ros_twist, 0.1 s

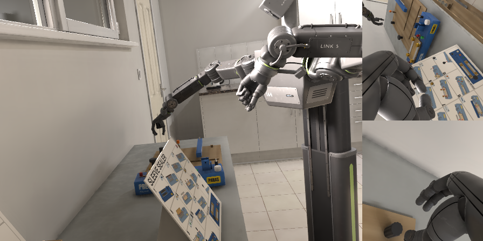R 365 -746 129, 0 1 -100, 63 -78 -1, 36, tips 13 15 104, 20 64 106, 5 64 106, -8 34 55, -18 32 50. L 471 268 368, 57 -2 -82, 34 92 21, 0, tips 15 -31 91, 16 -48 92, 6 -37 62, -8 -34 56, -18 -33 50. Base. Camera 1009 1031 535, -40 -90 -18, -90 42 -13

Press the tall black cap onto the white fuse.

right_twist: {linear: {x: 0.003, y: -0.012, z: -0.086}, angular: {x: 0.01, y: 0.01, z: -0.04}}
right_gripper: {position: 0.036}
right_thumb: {thumb_x: 0.000, thumb_y: 0.000, thumb_z: 0.000}
right_index: {index_x: 0.000, index_y: 0.000, index_z: 0.000}
right_middle: {middle_x: 0.000, middle_y: 0.000, middle_z: 0.000}
right_ring: {ring_x: 0.000, ring_y: 0.000, ring_z: 0.000}
right_little: {little_x: 0.000, little_y: 0.000, little_z: 0.000}
left_twist: {linear: {x: 0.002, y: -0.003, z: 0.000}, angular: {x: 0.00, y: 0.00, z: 0.00}}
left_gripper: {position: 0.000}
left_thumb: {thumb_x: 0.000, thumb_y: 0.000, thumb_z: 0.000}
left_index: {index_x: 0.000, index_y: 0.000, index_z: 0.000}
left_middle: {middle_x: 0.000, middle_y: 0.000, middle_z: 0.000}
left_ring: {ring_x: 0.000, ring_y: 0.000, ring_z: 0.000}
left_little: {little_x: 0.000, little_y: 0.000, little_z: 0.000}
cmd_vel: {linear: {x: 0.000, y: 0.000}, angular: {z: 0.00}}
